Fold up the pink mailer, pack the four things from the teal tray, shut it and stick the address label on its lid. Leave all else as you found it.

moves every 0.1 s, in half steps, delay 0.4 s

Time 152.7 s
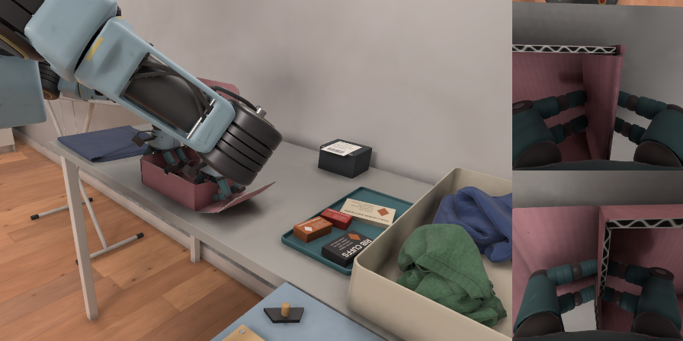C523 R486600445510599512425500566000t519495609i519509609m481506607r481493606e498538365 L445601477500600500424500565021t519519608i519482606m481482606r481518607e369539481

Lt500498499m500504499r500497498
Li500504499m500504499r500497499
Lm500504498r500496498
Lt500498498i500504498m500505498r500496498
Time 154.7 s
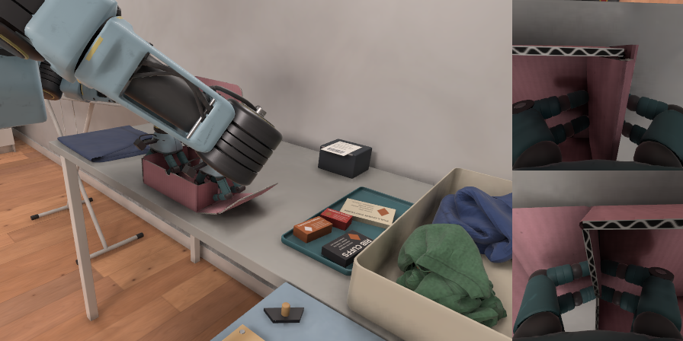C523 R486600445510599512425500566000t519495609i519509609m481506607r481493606e498538365 L447601476500600500424500565028t519524609i519479608m481479608r481523609e371539481

Lm500501499
Lm500502498
Lm500502498
hold
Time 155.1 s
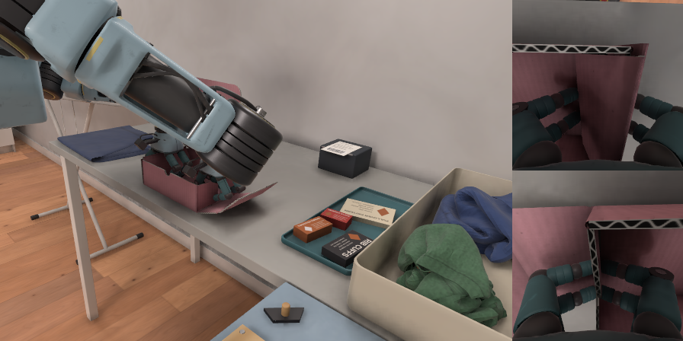C523 R486600445510599512425500566000t519495609i519509609m481506607r481493606e498538365 L447601476500600500424500565041t519528612i519471613m481470614r481528613e371539481

L498498498i500500499
R498502500504500496500
R498504500508500494500 Li500500499m500501499
R498504498512500490500
R500504498514500488500
hold
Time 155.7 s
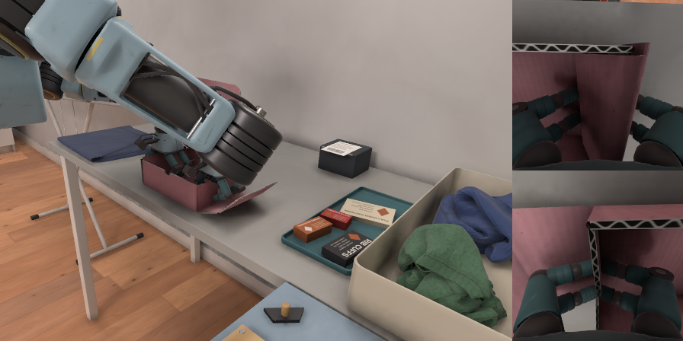C523 R486600445510599512425500566000t519495609i519509609m481506607r481493606e498538365 L447601475500600500424500565040t519528612i519472613m481471613r481528613e371539481

hold
hold
hold
L496500502t500497497r500497497
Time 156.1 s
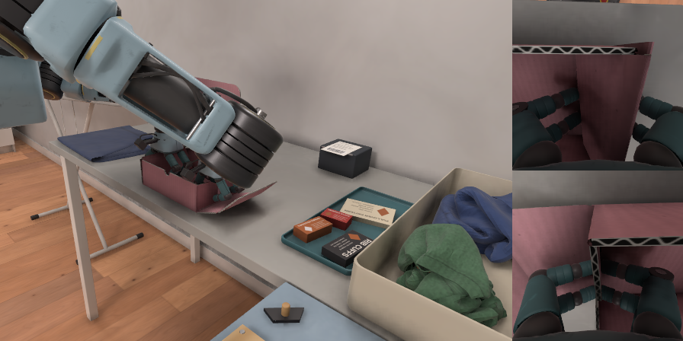C523 R486600445516597518425500566000t519495609i519509608m481506607r481493607e498539362 L447601475500600500424500565040t519528612i519472612m481472612r481528613e371539481

L494502504t500492497r500492496
L492502506t500498500i500504499m500504499r500497500
L490502508t500495499i500513495m500513495r500490497
L488500508t500491495i500522488m500522488r500484492
L486500510t500487492i500523485m500523485r500480487
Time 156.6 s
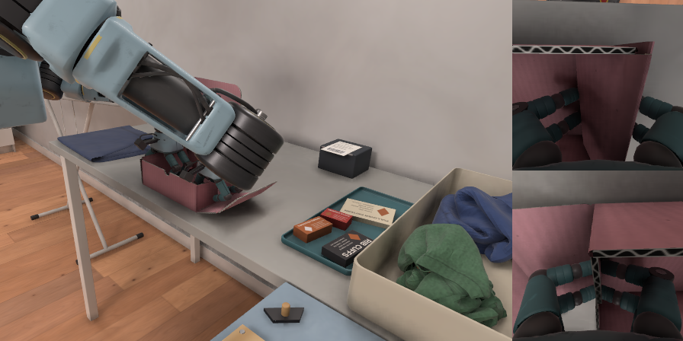C523 R486600445516597519425500566000t519495609i519509608m481507607r481493607e499539362 L447601476500600500424500565037t519525610i519472612m481472612r481526611e371539481

L488506508t500491494i500516489m500516489r500485490
L492510504t500487492i500515489m500515489r500482485
Rt500504498i500492496r500508493 L494510502i500513491m500513490r500483486
Lt500489493m500512491
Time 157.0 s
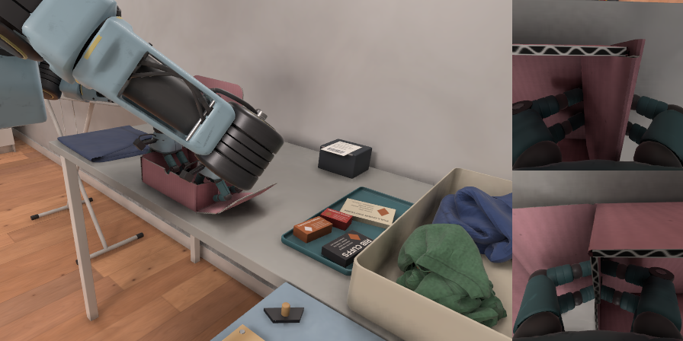C523 R486600445516597519425500566000t519495609i519509608m481507607r481493607e499539362 L446602477500600500424500565018t519518608i519484608m481484608r481517608e369539482

Lt500494496i500508494m500508494r500489491
Lt500496497i500505496m500505496r500491493
Li500506495m500506495r500491492
Lt500494496i500507494m500508494r500489491
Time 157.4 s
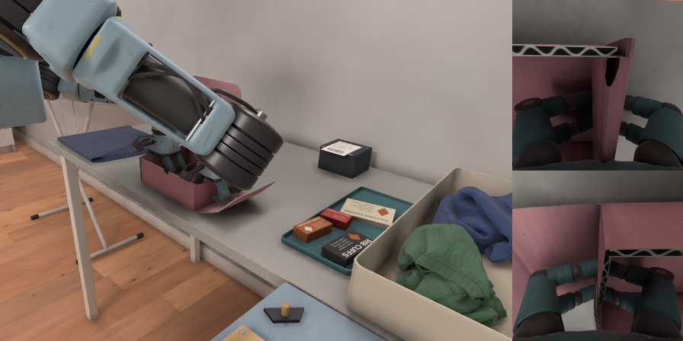C523 R486600446516597519425500566000t519495609i519509608m481507607r481493607e498539362 L444603478499600501424498565008t519513606i519489606m481489606r481513607e369539482

Lt500493495i500509493m500510492r500487489
Lt500491494i500511491m500511491r500486487
Lt500494496i500507495m500508494r500489491
Lt500495496i500506495m500506495r500490491
hold
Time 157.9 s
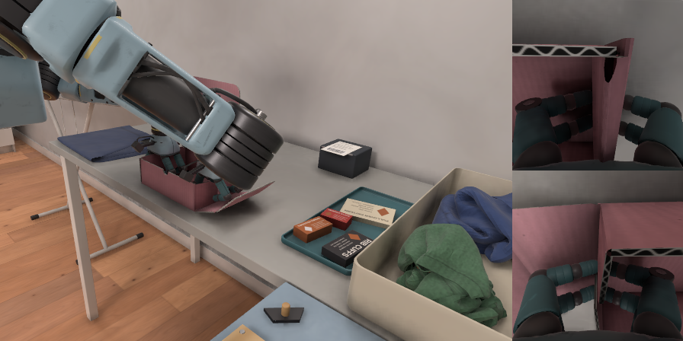C523 R486600446516597519425500566000t519495609i519509608m481507607r481493607e498539362 L444604478499600501424499565009t519514607i519489606m481489607r481513607e369539482

Li500506495
hold
hold
L500496498
Rt500504499r500509492
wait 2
L504502502508500490500t500496497i500505496m500505496r500492492
L508508508518500482500t500497498i500502498m500503498r500494494
R500506498502500498500 L510512508518500482500t500498499i500500499m500501499r500495495
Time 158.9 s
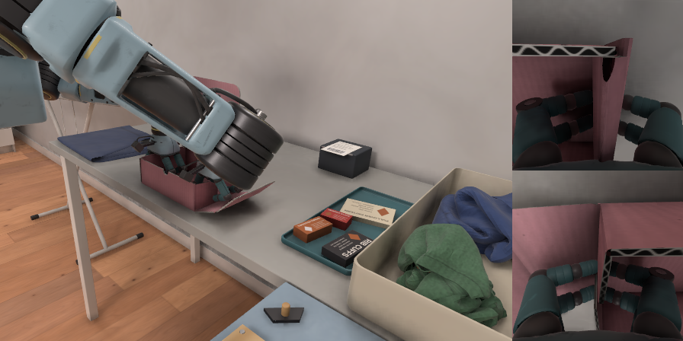C523 R486600446516597519425500566000t519495609i519509608m481507607r481493607e498539362 L444603478499600501424499565008t519514607i519489607m481489607r481513607e369539482

R500506498 L506516506514500486500
L504524504i500501500
L502530504m500503497
L500536504i500502498m500504496r500496497
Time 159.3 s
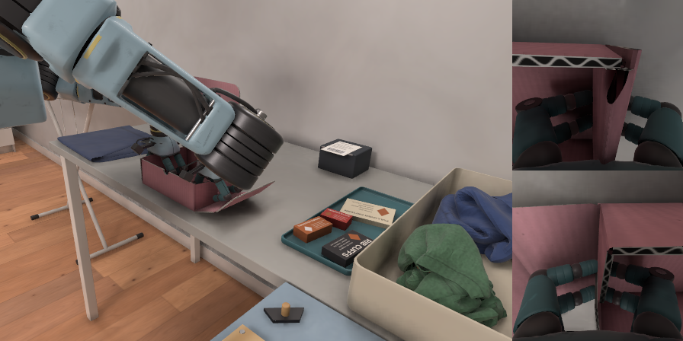C523 R486600445516597519425500566000t519495609i519509608m481507607r481493607e498539362 L445604479505600507424499565009t519514607i519488606m481488608r481513607e367539482

Ri500493497m500491493 L500540504
Lt500498499i500501500m500502498r500497498
hold
Li500500501
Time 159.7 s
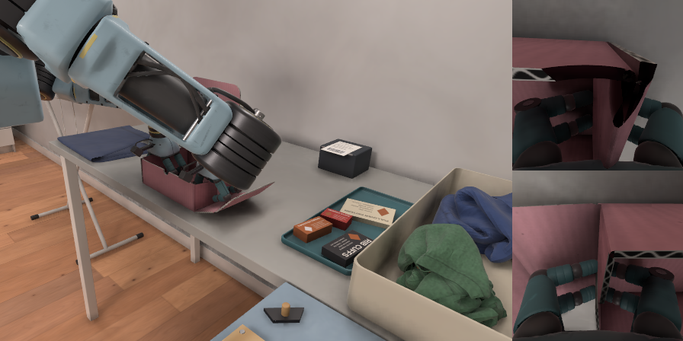C523 R486600445516597519425500566000t519495609i519509608m481507607r481493607e498539362 L446604479507599510424499564010t519515607i519489605m481488607r481514606e367539481

Lr500497499
L498536504502502494500i500499502
hold
L496530502498502496500t500495498i500503499m500504497r500493496
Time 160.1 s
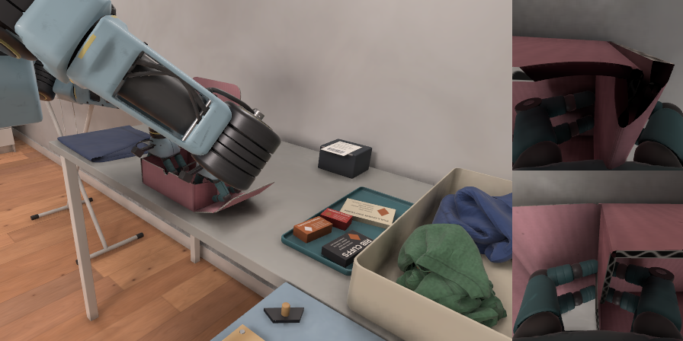C523 R486600445516597519425500566000t519495609i519509609m481507607r481493607e498539362 L446604479506599510423498564009t519515606i519490604m481489605r481514606e368540481

L494520498492502502500t500492495i500507496m500509493r500488492
L492508494488502506500i500508495
L492496492484502508500t500490495i500508495m500509494r500487492
L492492490484502506500t500489493i500509494m500510493r500486490
Li500510493r500486490
L496492494i500511491m500511492
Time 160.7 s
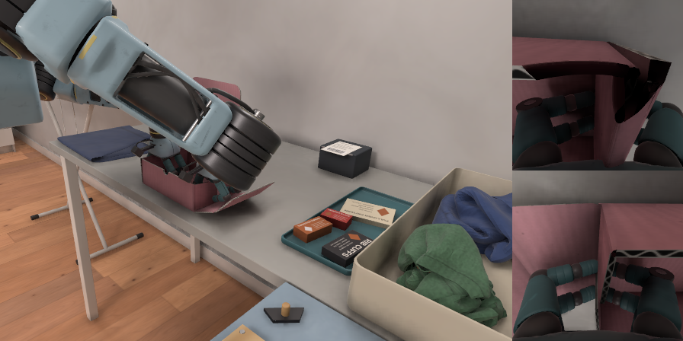C523 R486600445516597519425500566000t519495609i519509609m481507607r481493607e498539362 L446604479504600508424498565005t519514606i519493603m481492604r481512605e369539481

Li500511489
L498498496498500500500i500512489
hold
hold
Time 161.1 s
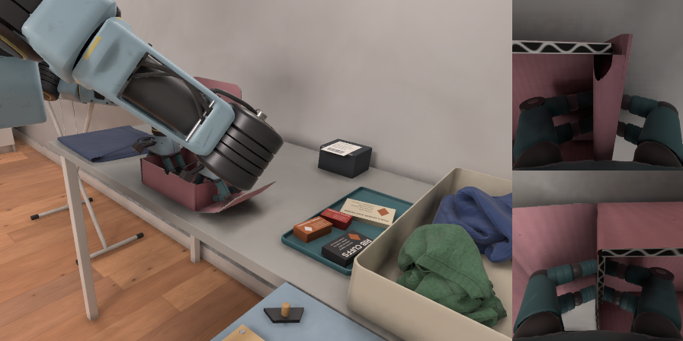C523 R486600446516597519425500566000t519495609i519509609m481507607r481493607e499539362 L445603478500600501424499565003t519511607i519492605m481492604r481511605e369539482

hold
L498508500502500498500t500492494i500510491m500509494r500488492
L498516500506500494500t500494495i500508493m500506496r500491495
L498522500506502494500t500495497i500506495m500504498r500493497
L498524500t500496497i500504496m500503499r500494498
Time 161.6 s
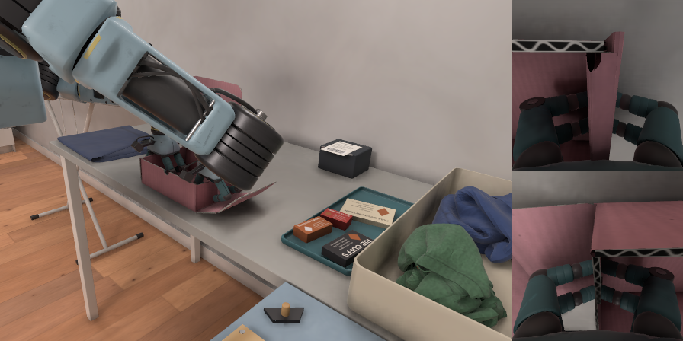C523 R486600446516597519425500566000t519495609i519509609m481507607r481493607e499539362 L445603478500600501424500565003t519512607i519492605m481492604r481511605e368539482

L498530498t500497498i500503497m500502499r500495498
L498536498i500502500
L498536498502500500500t500498499i500501501m500501500r500496499
Lr500497499
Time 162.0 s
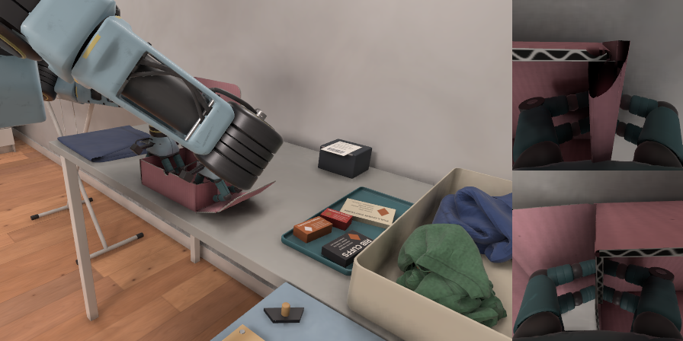C523 R486600445516597519425500566000t519495609i519509609m481507607r481493607e498539362 L445604478503600504424500565004t519512607i519492604m481492604r481511606e367539481

Lm500501501
hold
Lr500497500
Li500501500m500501500
